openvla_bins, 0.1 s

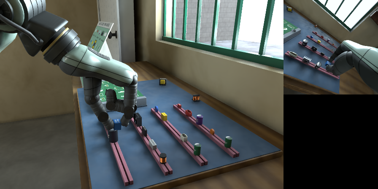R -51 53 430, 9 93 37, 97 -17 18, 3, tips 20 41 148, 21 72 149, 8 53 78, -13 51 70. Base. Camera 291, -2 -94 -35

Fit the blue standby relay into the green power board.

122 120 144 130 129 127 0 128 128 128 128 128 128 128 128 128 128 128 128 128 128 128
